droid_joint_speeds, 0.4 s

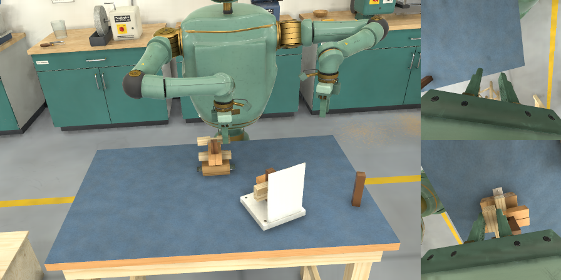R joints 88 22 -96 118 -135 104 154, 354 -45 114, 0 0 -100, 100 -1 0, 23. L joints 117 80 -114 138 121 -103 -31, 322 322 180, 0 1 -100, -86 50 0, 34. Torso joints 339. Base. Camera 1488 -95 785, -86 0 -51, 3 100 -6

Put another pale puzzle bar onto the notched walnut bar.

[-0.04, 0.00, -0.01, -0.05, -0.04, -0.06, -0.02, 1.00, 0.00, 0.00, 0.00, 0.00, 0.00, 0.00, 0.00, 0.69, 0.000, 0.000, 0.000, 0.000]
